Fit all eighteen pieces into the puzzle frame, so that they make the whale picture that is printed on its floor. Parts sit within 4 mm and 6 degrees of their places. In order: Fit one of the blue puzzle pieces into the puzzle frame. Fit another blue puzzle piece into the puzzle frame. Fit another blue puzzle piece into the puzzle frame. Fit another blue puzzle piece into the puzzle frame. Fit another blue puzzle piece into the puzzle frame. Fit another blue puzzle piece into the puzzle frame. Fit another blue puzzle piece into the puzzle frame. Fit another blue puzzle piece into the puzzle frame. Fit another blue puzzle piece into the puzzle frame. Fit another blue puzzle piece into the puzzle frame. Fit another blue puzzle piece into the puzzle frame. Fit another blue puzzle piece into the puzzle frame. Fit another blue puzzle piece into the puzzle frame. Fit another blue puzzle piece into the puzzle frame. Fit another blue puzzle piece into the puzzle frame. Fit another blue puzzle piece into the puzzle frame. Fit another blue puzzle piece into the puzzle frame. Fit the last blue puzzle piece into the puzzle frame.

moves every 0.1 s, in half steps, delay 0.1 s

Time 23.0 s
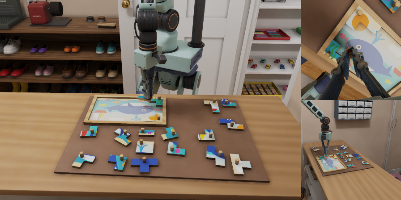C532 R499634477500600498443499418010e499507543

R456512559502454499500
R477528531500476500500
R491532511501490502500
R498524501
R500512500
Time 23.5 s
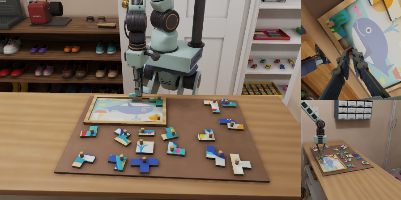C532 R491639488501600499468500405010e497505550

R500504500
hold
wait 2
R499502498
R499504498
R500510500
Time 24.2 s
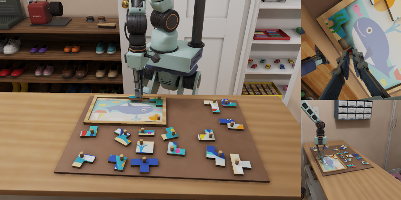C532 R491640488501600499468499405010e496506549

R501514502
R501514502
R500510500
hold
hold
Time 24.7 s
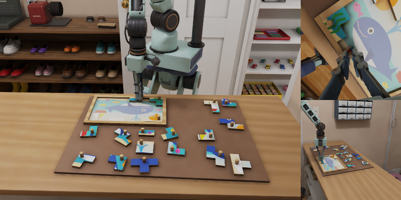C532 R491643488501600499468499405010e494507547

hold
R500500500500500500514
hold
hold
hold
hold
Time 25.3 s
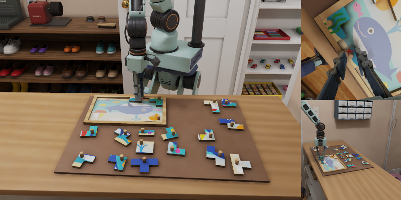C532 R491643488501600499468499405024e494507547

hold
R500490500
R500472500
R499462496500504500500
R495466491499510498500
R484474469499528496500
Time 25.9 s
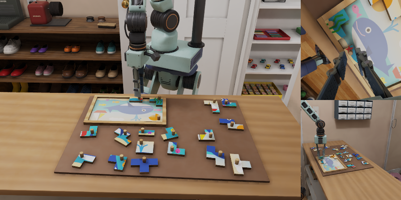C532 R491637487501600499466499406024e497505550

R472484440499554496500
R459494414498578494500
R452498396495596494500
R448500391490602495500
R445500388489602496500
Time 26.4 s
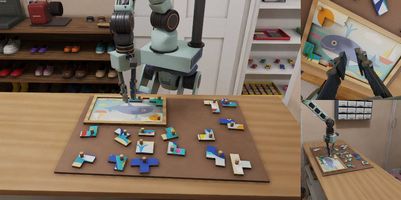C532 R481634467504600495415500447024e492510541

R444500387489604499500
R444500387490606501500
R445498388489604502500
R444498387488604505500
R445502388488602508500
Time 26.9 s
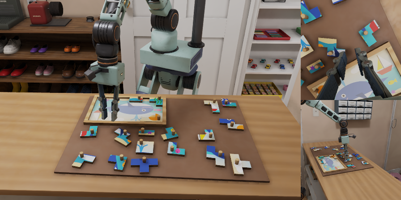C532 R465634436494599486409501542024e491521522

R448506391489600509500
R452508402492590509500
R463512424495570510500
R469512440495556507500
R475512450497546505500
